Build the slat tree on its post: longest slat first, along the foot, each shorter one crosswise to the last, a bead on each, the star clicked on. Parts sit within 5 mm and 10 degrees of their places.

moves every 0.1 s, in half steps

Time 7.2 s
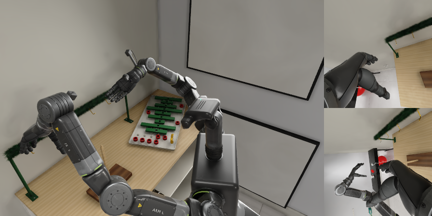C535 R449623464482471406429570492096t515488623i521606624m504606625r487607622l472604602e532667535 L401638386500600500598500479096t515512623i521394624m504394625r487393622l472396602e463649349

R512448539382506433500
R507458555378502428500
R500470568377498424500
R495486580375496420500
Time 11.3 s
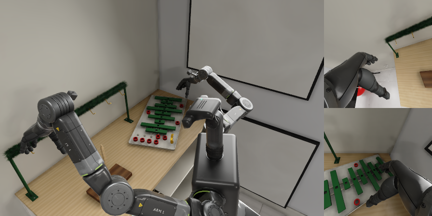C535 R531702580462591482456500590096t515488623i521606624m504605625r487607622l472604602e614695521 L402637386500600500598500479096t515512623i521394624m504394625r487393622l472396602e463649349

Ri496500500m501446477r501452490l503467507
Ri495500500m502447460r502438461l507440489
Rm502469455r502456449l507443460
Rm501490471r502482460l503470454
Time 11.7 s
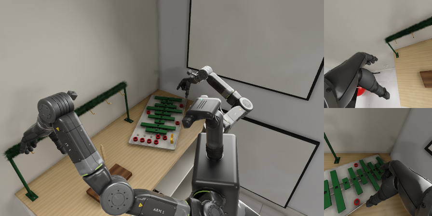C535 R531702580462591482456500590072t515488623i516605624m506545587r489542587l478544592e614695521 L402637386500600500598500479096t515512623i521394624m504394625r487393622l472396602e463649349

Rl501494472
Rr500500496l501501491
Rr500500496l500501496
Rr500500498l501500498
Rr500500498l500500498
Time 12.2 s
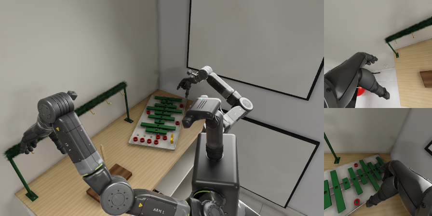C535 R531702580462591482456500590072t515488623i515605624m506544575r490540567l479538561e614695521 L402637386500600500598500479096t515512623i521394624m504394625r487393622l472396602e463649349

Rr500500498
hold
Rl500501499
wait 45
R485512507500508500500t500504501i500490502
R473528514500518500500t500510502i500484502
R456546522500528500500t500511501i500484501
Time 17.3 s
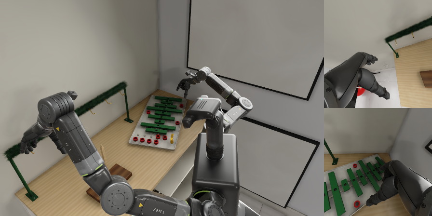C535 R528705581461591483461500592063t515492624i515596626m506544575r490540566l479539560e613694522 L402637386500600500598500479096t515512623i521394624m504394625r487393622l472396602e463649349

R447554527500534500500t500513500i500489500
R441558529500536500500t500510500i500489500
R441560531500536500500t500511500i500488500
R439562530500536500500t500512500i500489500e450494536
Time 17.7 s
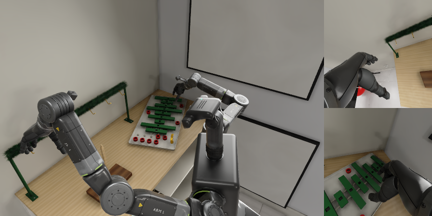C535 R519715586459591491480500598043t515505625i515582626m506544575r490540566l479539560e608692526 L402637386500600500598500479096t515512623i521394624m504394625r487393622l472396602e463649349

R439564530500538500500t500511500i500495500
R441568531502538500500t500509500i500497500
R443570529502536500500t500506499i501490498m500500499l500500499
R449572525500532500500t500499500i500499500m501500500l500499500
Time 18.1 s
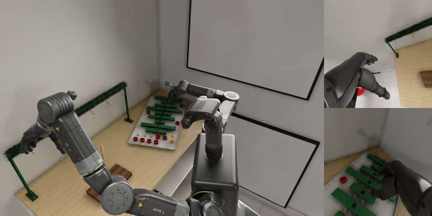C535 R506730594458591502507500600025t515518624i515573625m506544574r490540566l479539559e597690533 L401637387500600500598500479096t515512623i521394624m504394625r487393622l472396602e464649350

R458568520500528500500t500499500i499500500
R470556515500520500500t500501500i499504501
R481540508502512500500t500502500
R492520503502506500500i500501500m499500500l500501500
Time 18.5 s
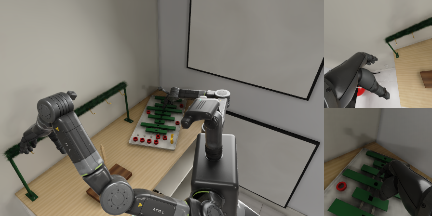C535 R499742598459591508521501598025t515519624i515573626m507544574r490540566l478538560e587690538 L401638387500600500598500479096t515512623i521394624m504394625r487393622l472396602e464649350

hold
R502498498
Rt500502500i500498500
Rt500505499i501494499m500500499
Rt500502500i500498500m501500500
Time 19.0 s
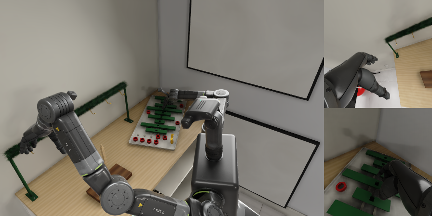C535 R499743598459591509522500598022t515521624i515572625m506543574r490540566l478539560e586690538 L401637386500600500598500479096t515512623i521394624m504394625r487393622l472396602e464649350

Rt500506499i500494499
Rt499499500i499502500m500500501
hold
Rt500497501
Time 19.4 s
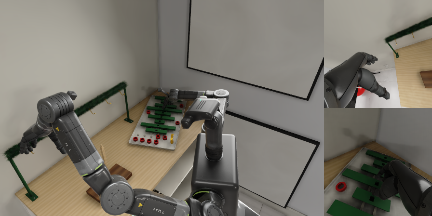C535 R499743598459591509522500598019t515523624i515571625m506543574r490540566l478539560e586690538 L401637386500600500598500479096t515512623i521394624m504394625r487393622l472396602e464649350

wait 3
R502496498
hold
hold
R502496496
hold
hold
R502498500
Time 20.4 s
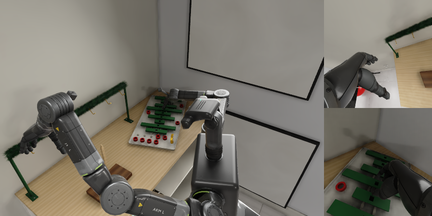C535 R499743598459591509522500598021t515521625i515572625m506543575r490540566l478539560e586690538 L401637387500600500598500479096t515512623i521394624m504394625r487393622l472396602e464649350

R504502502
R505504507
R507504507
R507504507
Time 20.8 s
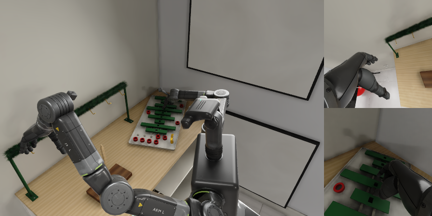C535 R500744599459591509522500598021t515521625i515572625m506543575r490540566l478539560e586690538 L401637387500600500598500479096t515512623i521394624m504394625r487393622l472396602e464649350

R506506503
R504508500
R502510498
R500510498
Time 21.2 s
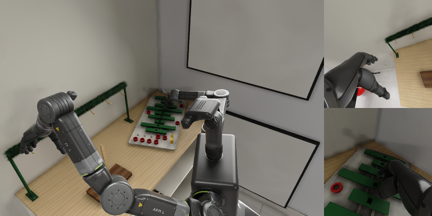C535 R501746600459591509522500598021t515521625i515572625m506543575r490540566l478539560e586690538 L401637387500600500598500479096t515512623i521394624m504394625r487393622l472396602e464649350

R500510498
R500510498
R500510496
R500510496
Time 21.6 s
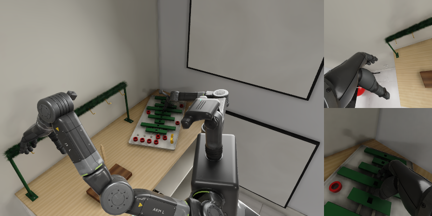C535 R501749600459591509522500598021t515521625i515572625m506543575r490540566l478539560e586690538 L401637387500600500598500479096t515512623i521394624m504394625r487393622l472396602e464649350

R500510498
R502510498
R502508498
R502508496
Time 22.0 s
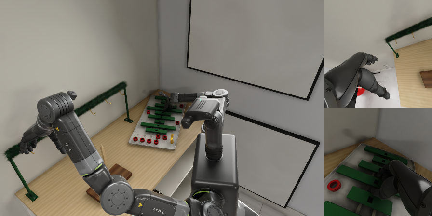C535 R501751600459591509522500598021t515521625i515572625m506543575r490540566l478539560e585690538 L401637387500600500598500479096t515512623i521394624m504394625r487393622l472396602e464649350

R500510498
R500510498
R500510498
R502496498
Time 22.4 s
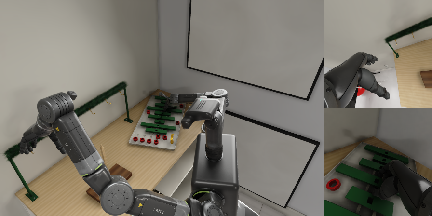C535 R501753600458590509522500598021t516522625i515572625m506543575r490540566l478539560e585690538 L401637386500600500598500479096t515512623i521394624m504394625r487393622l472396602e464649350

Rt499500500
R500496500
hold
hold
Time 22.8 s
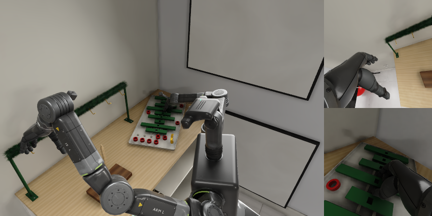C535 R501753600459591509522500598021t515522625i515572625m506543575r490540566l478539560e585690538 L401638387500600500598500479096t515512623i521394624m504394625r487393622l472396602e464649350

hold
R500490496
R500484496t500503500i500499501
R500484498500502500500t500506500i500496501
R500490498i500495500
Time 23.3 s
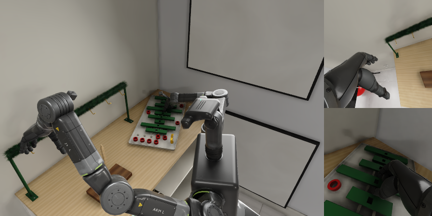C535 R501751600459591509522500598018t515524625i515571626m506543575r490540566l478539560e585690538 L401637387500600500598500479096t515512623i521394624m504394625r487393622l472396602e464649350

Rt500505500i500493500
Rt500501499i500497499
Rt500509498i501490498m500500498r500500499l501500499
Rt502517495i503483495m500500497r500500497l501500497
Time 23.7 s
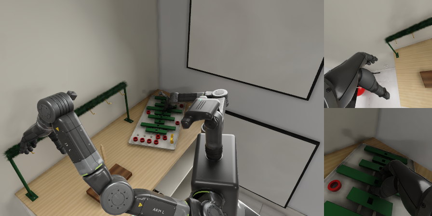C535 R500751600459591509523500597014t515526624i515568626m506543574r490540566l478539559e585690538 L401637387500600500598500479096t515512623i521394624m504394625r487393622l472396602e464649350

Rt502523493i503478493m500500497
Ri503479493m500500497r500500497l501500497
Ri503478493m500500497r500500497l501500498
Rm500500497l500500498
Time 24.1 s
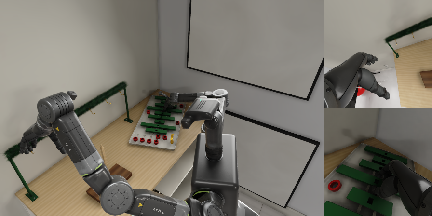C535 R500751600459591509523500597012t515528624i515567625m506544570r490540562l479539556e585690538 L401637387500600500598500479096t515512623i521394624m504394625r487393622l472396602e464649350

Rm500500497r500500497l500500498
hold
Rm500500497r500501497l500501498
R502486498
R502468498m500500497l500501498
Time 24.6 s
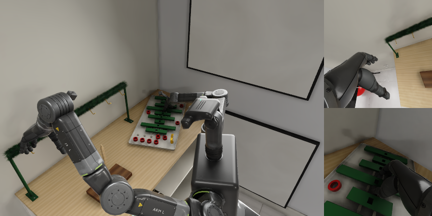C535 R500750600459591509523500597013t515527624i515567625m507544566r490540558l479540553e585690538 L401637387500600500598500479096t515512623i521394624m504394625r487393622l472396602e464649350

R495446486500496500500
R485432464500492500500m500501498r499501499l500501499
R474424439500488500500
R465426420500484500500
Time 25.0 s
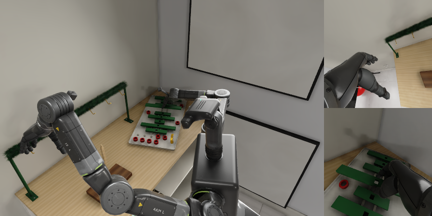C535 R498739594459591508519500598013t515527624i515567625m507544563r490541557l478541552e587689538 L401637387500600500598500479096t515512623i521394624m504394625r487393622l472396602e464649350

R457432406500480498500r500502499
R453438399500478498500
R452442395500478500500
R452446395500478500500
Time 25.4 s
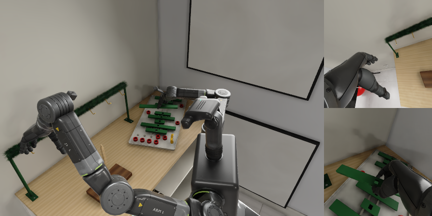C535 R489727576459591502505500600013t515527624i515567625m507545563r490543556l478542551e586689538 L401638386500600500598500479096t515512623i521394624m504394625r487393622l472396602e464649350

R452448395500478500500
R450448393500476500500
R450448393498476500500
R450448393498476500500
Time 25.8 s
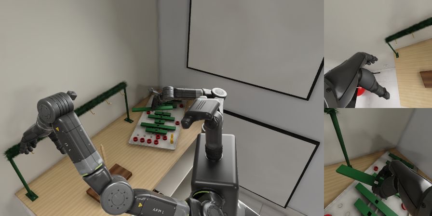C535 R479717555459591496490500600013t515527624i515567625m507545563r490543556l478542551e579689540 L401637387500600500598500479096t515512623i521394624m504394625r487393622l472396602e464649350

R452450395498478500500
R452450393500478500500
R452450393500478500500
R452450393500478500500e415482506
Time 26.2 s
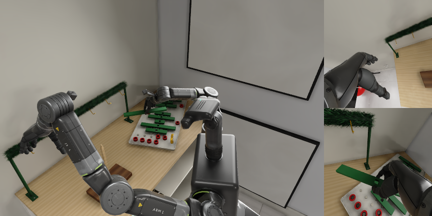C535 R470708535460591490475500597013t515527624i515567625m507545563r490543556l478542551e566688543 L401637387500600500598500479096t515512623i521394624m504394625r487393622l472396602e464649350

R452450395500478500500e411476502
R452450393500478498500e408470497
R452452391500478498500
R450450391500478500500
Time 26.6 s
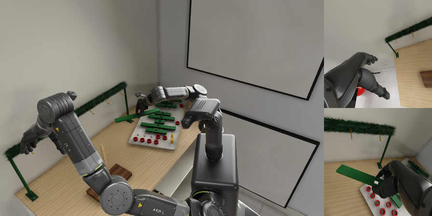C535 R460699514463591485462500592013t515527624i515567625m507545563r490543556l478542551e548683542 L401638386500600500598500479096t515512623i521394624m504394625r487393622l472396602e463649350

R450450393500478500500
R452450393500478500500
R452450393500476500500e407464463
R452452393500478500500e412460458
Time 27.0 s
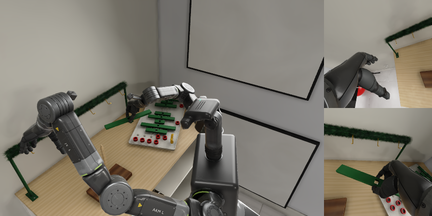C535 R452691496465592480450500587013t515527624i515567625m507545563r490543556l478542551e529677536 L401637387500600500598500479096t515512623i521394624m504394625r487393622l472396602e464649350

R450452391500478500500e414458448
R450452391500478502500e419460444
R452454391500478502500
R452456391500478502500
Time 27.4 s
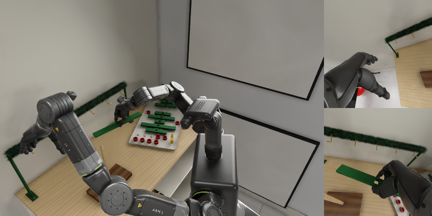C535 R440682473469592475436500577013t515527624i515567625m507545563r490543556l478542551e513669526 L401638386500600500598500479096t515512623i521394624m504394625r487393622l472396602e464649350

R452460389500476500500
R452466389500476500500
R456478391500476500500e442478428
R463496398500476502500e453488439
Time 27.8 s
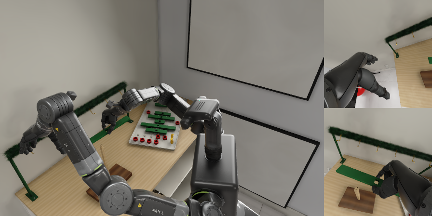C535 R431676451474592470425500566013t515527624i515566625m507545563r490543556l478542551e499664511 L401638386500600500598500479096t515512623i521394624m504394625r487393622l472396602e464649350

R474512417500480502500
R486522438500484502500
R493520465498490502500
R500510484
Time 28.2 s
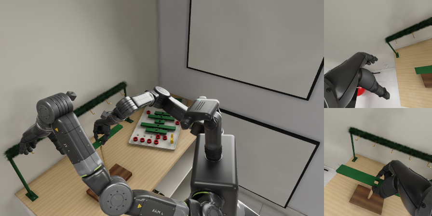C535 R427678439477592468418500558013t515527624i515566625m507545563r490543556l478542551e494664505 L401638386500600500598500479096t515512623i521394624m504394625r487393622l472396602e464649350

hold
R504496500500500500500
hold
hold
R506500503502500502500
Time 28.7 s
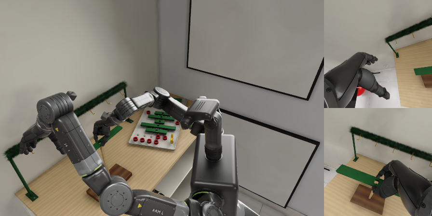C535 R427679438477592467418500557013t515527624i515566625m507545563r490543556l478542551e493665504 L401637386500600500598500479096t515512623i521394624m504394625r487393622l472396602e464649350

R508504503
R508508503502500502500
R506510501
R504510500
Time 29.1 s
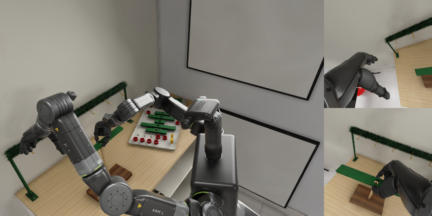C535 R428681438476592468418499557013t515527624i515566625m507545563r490543556l478542551e494665505 L401638386500600500598500479096t515512623i521394624m504394625r487393622l472396602e464649350

R502510500
R502510500
R502512500
R502512500
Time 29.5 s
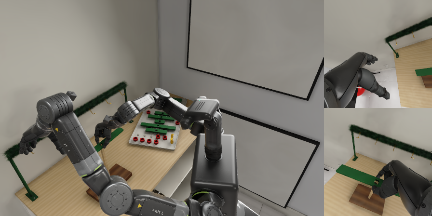C535 R428684438476592468418499557013t515527624i515566625m507545563r490543556l478542551e494667506 L401638386500600500598500479096t515512623i521394624m504394625r487393622l472396602e464649350

R502510500
R502510500
R502510498
hold
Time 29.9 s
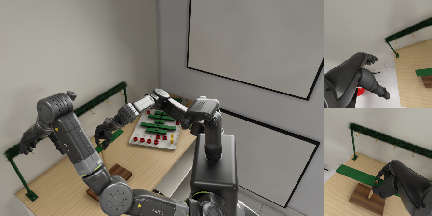C535 R428686438476592468418499557013t515527624i515567625m507545563r490543556l478542551e493668506 L401638386500600500598500479096t515512623i521394624m504394625r487393622l472396602e464649350

R504502500
R504498500
hold
hold
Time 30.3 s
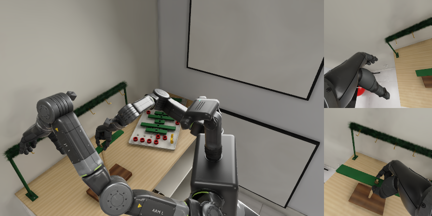C535 R428687438476592468418499557013t515528624i515567625m507545563r490543556l478542551e493669507 L401638386500600500598500479096t515512623i521394624m504394625r487393622l472396602e464649350

hold
hold
R502498500
hold
R504498500
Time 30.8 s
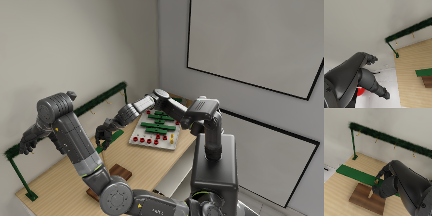C535 R428687438476592468418499557013t515528624i515567625m507545563r490543556l478542551e493669507 L401638386500600500598500479096t515512623i521394624m504394625r487393622l472396602e464649350

hold
hold
R502526500
R502556500e501526512
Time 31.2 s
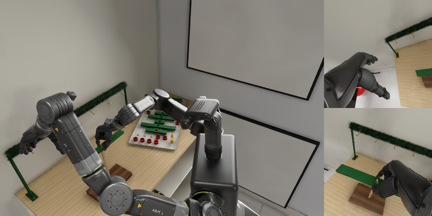C535 R428688438476592468418498557013t515528624i515567625m507545563r490543556l478542551e493669507 L401637386500600500598500479096t515512623i521394624m504394625r487393622l472396602e464649350

R502586502
R502598502
R502610500
R502610500e499556512
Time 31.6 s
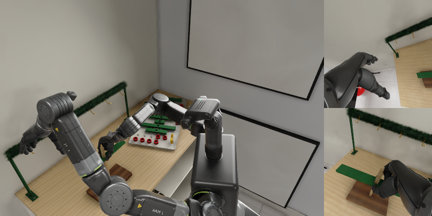C535 R428707438476592468418499557013t515528624i515567625m507545563r490543556l478542551e493679510 L401638386500600500598500479096t515512623i521394624m504394625r487393622l472396602e464649349

R502608500e501554510
R502608500e501556508
R504608500e502560504
R504608500e502560502
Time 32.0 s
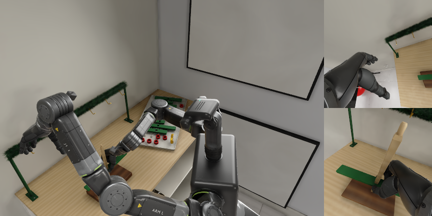C535 R428725438476592468418499557013t515528624i515567625m507545563r490543556l478542551e493690511 L401637386500600500598500479096t515512623i521394624m504394625r487393622l472396602e464649350

R502598500e502554500
R502582500e502544498
R502558500
R502536500t501517495i503484495
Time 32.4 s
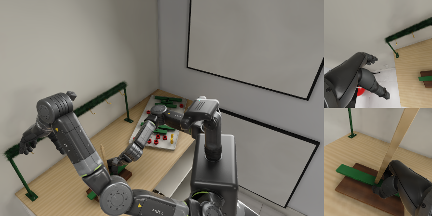C535 R428745438477592468418499557013t515528624i515567625m507545563r490543556l478542551e494699511 L401637386500600500598500479096t515512623i521394624m504394625r487393622l472396602e464649350

R502518500t500506499i501494499
Rt500499500i500501500
Rt500499500
Rt500498500i500501500
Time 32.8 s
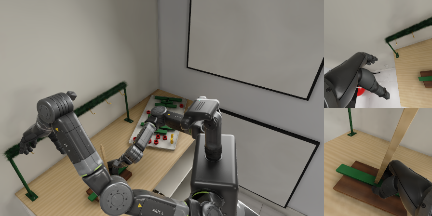C535 R428748438476592468418499557015t515527624i515569626m507545563r490543556l478542551e494700511 L401637386500600500598500479096t515512623i521394624m504394625r487393622l472396602e464649350

Rt500497500i500501500
Rt500494500i500504500m500500502r500499501l500499501
Rt500494500m500499506r500498504l500498504
Rt500494500m500498507l500499503
